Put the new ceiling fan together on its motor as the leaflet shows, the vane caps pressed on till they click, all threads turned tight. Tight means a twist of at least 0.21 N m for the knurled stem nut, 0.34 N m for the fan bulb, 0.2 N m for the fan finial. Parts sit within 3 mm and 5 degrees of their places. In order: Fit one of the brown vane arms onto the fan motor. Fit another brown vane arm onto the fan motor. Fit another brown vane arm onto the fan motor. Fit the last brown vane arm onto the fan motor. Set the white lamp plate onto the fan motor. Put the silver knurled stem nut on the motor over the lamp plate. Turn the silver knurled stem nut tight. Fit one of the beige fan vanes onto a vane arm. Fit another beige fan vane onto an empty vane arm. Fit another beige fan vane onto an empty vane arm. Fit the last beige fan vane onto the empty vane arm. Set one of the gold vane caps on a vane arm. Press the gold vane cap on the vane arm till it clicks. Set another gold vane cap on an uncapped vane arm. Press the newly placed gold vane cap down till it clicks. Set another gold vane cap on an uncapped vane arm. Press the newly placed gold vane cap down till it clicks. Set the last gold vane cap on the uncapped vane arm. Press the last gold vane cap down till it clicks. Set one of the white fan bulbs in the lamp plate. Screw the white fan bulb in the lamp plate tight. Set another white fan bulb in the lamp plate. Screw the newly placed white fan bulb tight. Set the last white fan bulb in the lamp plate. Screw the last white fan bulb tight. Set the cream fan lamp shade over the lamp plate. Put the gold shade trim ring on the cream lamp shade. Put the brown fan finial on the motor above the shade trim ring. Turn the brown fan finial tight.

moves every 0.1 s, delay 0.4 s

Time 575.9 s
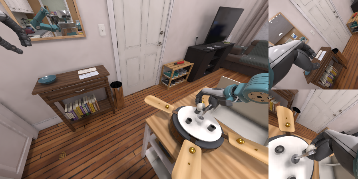C540 R586588326500600500489500599028t514525624i521569625m504567625e635542245 L403519332498594534505534406026t515474624i521432625m505432625e369524245 E500539

R501500500500473500500t500499500i500502500m500502500
R501500500499462500500t500498500i500502500m500502500e501496499
R500500500499457500500i500502500m500503500
R500500501500453500500i500502500
R500501500500450500500t500499500i500501500m500502500
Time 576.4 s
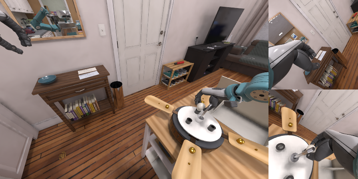C540 R586588326500600500469500595032t515523625i521571625m504569625e635542243 L403519332498594534505534406026t515474624i521432625m505432625e369524245 E500539

R500500500500447501500i500499500
R500500500500445501500i500499500
R499500501501443500500e479500546
R499500501501442500500
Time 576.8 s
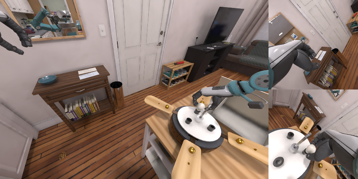C540 R586588327501600499422501563035t514522625i521573626m504572625e634542247 L403520332498594534505534406026t515474624i521432625m505432625e369524245 E500539

R499499501500445499500t501499500
R500500500500450499500
R500500499500461499500e478497526
R500500499500479499500
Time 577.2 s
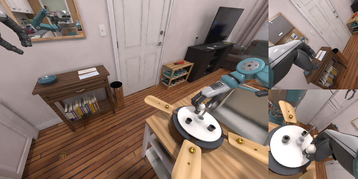C540 R586588327499600501403499476036t514522625i521573626m504572625e625542268 L403519332498594534505534406026t515474624i521432625m505432625e369524245 E500539

hold
hold
hold
Rt500505500i500495500m500495500
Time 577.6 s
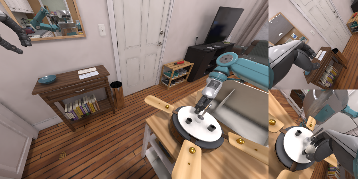C540 R586587327499600500429499430037t515521625i521573626m504572625e617542278 L403519332498594534505534406026t515474624i521432625m505432625e369524244 E500539

Rt500506500
Ri500494500m500495500
R500500500500503500500t500500499i500500499
R500501500500514500500t500505499i500496499
R501501500500528500500t501510498i499493499m501497499
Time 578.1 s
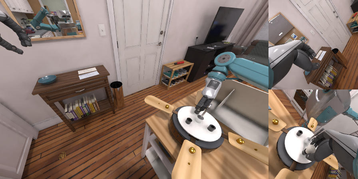C540 R586588327500600500430500428033t515523625i521571626m504570625e616542279 L403519332498594534505534406026t515474624i521432625m505432625e369524245 E500539

R501500500500543500500t501514497i499491498
R501500500500552500500m500497498e528499459
R501500499500556500500i500490497m500496498
R501500499500557501500
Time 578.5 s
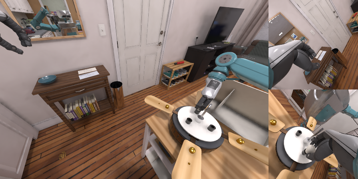C540 R586588327500600500421500439030t515524624i522570625m504568626e619543275 L403519332498594534505534406026t515474624i521432625m505432625e370524244 E500539

R500500499500557501500t503512498
R500500499500555500500
R500500499501552500500
R500500499501548501500
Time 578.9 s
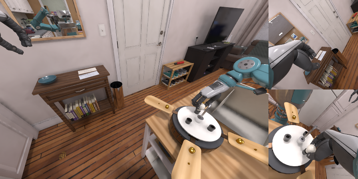C540 R586588327501600500400501509028t514526624i522569625m504568625e630543258 L403520332498594534505534406026t515474624i521432625m505432625e369524245 E500539

R500500499501546501500
R500500500500544500500
R499499500501536500500
R500499500501519500500
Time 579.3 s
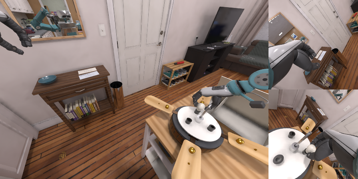C540 R586588326501600499436501577028t515526624i522569625m504568625e635542245 L403520332498594534505534406026t515474624i521432625m505432625e369524245 E500539

hold
hold
hold
hold
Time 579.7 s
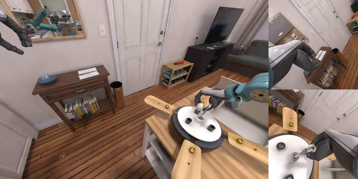C540 R586588326500600500487500599028t515526625i522569625m504568625e635542245 L403520332498594534505534406026t515474624i521432625m505432625e369524244 E500539

hold
hold
R499498500
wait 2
Rt502507498i499495499m500498499
R500499500500498500500t500501500i500499500m500499500
R500499500500486500500t500499500i500501500m500501500
R500499500500473500500t500499500i500502500m500502500
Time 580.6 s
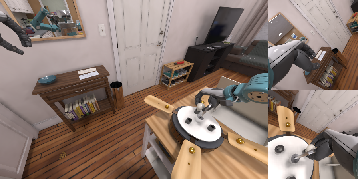C540 R586588326500600500488500599028t515525625i522569625m504568625e634542245 L403520332498594534505534406026t515474624i521432625m505432625e369524244 E500539

R500500499500463500500t500498500i500502500m500503500
R501500500500457500500t500498500i500503500m500503500
R501500501500453500500t500498500m500503500e497499515
R500500501500450500500m500501500
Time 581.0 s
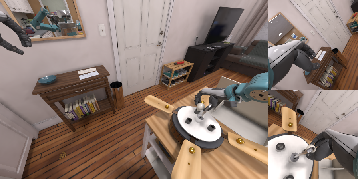C540 R586588326500600500474500597031t515524625i522571626m504569625e635542244 L403520332498594534505534406026t515474624i521432625m505432625e369524244 E500539

R500499500501447500500t500498500i500499500
R499500500500445500500t500499500e484500542
R499501500500443500500i499499500
R499500501500442500500
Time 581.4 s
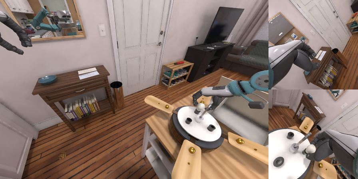C540 R587588327500600499417501555037t515522625i522574626m504572625e633542250 L403519332498594534505534406026t515474624i521432625m505432625e369524245 E500539

R500500500500444500500
R500500500500450499500e472497537
R500501500500462499500
R500500500500480499500
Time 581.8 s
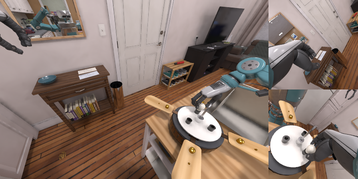C540 R586588327499600500403500476037t515521625i521573626m504572625e625542268 L403519332498594534505534406026t515474624i521432625m505432625e369524245 E500539

R500501500500493499500
R501500500500499499500
R500500500
Rt500506500i500495500m500496500
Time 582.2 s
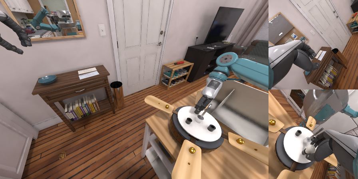C540 R586588327499600500428499430037t515521625i521573626m504572625e617542278 L403519332498594534505534406026t515474624i521432625m505432625e370524245 E500539

Rm500495500
Rt500506500i500494500m500495500
Rt500502500i500498500m500499500
R500500500500506500500t501506499i500496499
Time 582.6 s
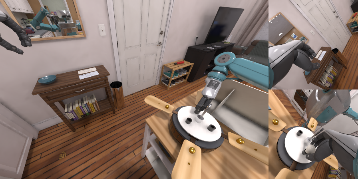C540 R586588327500600500430500428035t515522625i521572626m504571625e616542279 L403519332498594534505534406026t515474624i521432625m505432625e369524245 E500539

R501501500500518500500t501511497i500493498m500498499
R501501500500532500500t501514496i500491497m500496498
R501500499500546500500e526499466
R500500499500554500500i499490498m501495499
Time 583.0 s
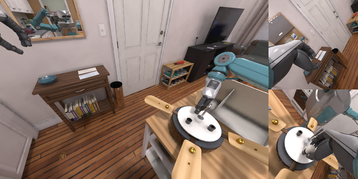C540 R586588327500600500428500431031t515524625i521570626m504569626e616542279 L403519332498594534505534406026t515474624i521432625m505432625e370524245 E500539

R500500499500557500500
R500500500500557501500t503513497
R501500500501555501500
R501500499501552500500
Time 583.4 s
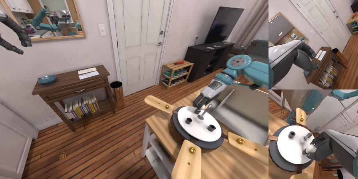C540 R586588327501600500403501475029t514526624i522570625m504569625e623542271 L403519332498594534505534406026t515474624i521432625m505432625e369524244 E500539

R500500499500549500500
R500500499500547501500
R500500499501545500500
R500500500501544500500
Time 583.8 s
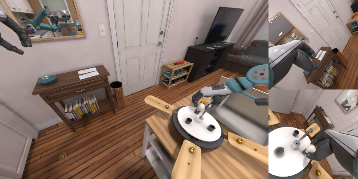C540 R586588327501600500420501561029t515526624i521570626m504568625e634542248 L403520332498594534505534406026t515474624i521432625m505432625e369524245 E500539

R500499500501533500500
R500499500501516500500
R500499501500504500500
hold
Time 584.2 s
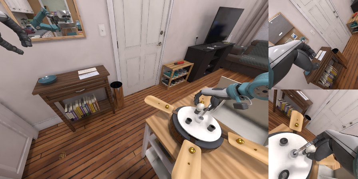C540 R586588326500600500475500597029t515526624i521570626m504568626e635542244 L403520332498594534505534406026t515474624i521432625m505432625e369524245 E500539

R500499500t502512497i499491498m500496498
Rt501506499i500496499m500498499
Rt499500500i500501500m500501500
R500500500500491500500t500499500
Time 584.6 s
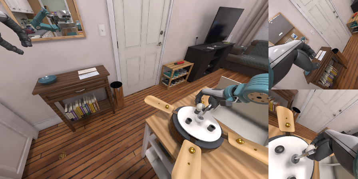C540 R586588326500600500489500599029t515525624i521569626m504568625e635542245 L403520332498594534505534406026t515474624i521432625m505432625e369524244 E500539

R500500500500477500500t500499500i500502500m500502500
R501500500500466500500t500498500i500502500m500502500
R501500500500459500500t500498500i500503500m500503500
R501500500500455500500i500502500e498498512
R500500500500451500500m500502500
R500499501500448500500i500499500
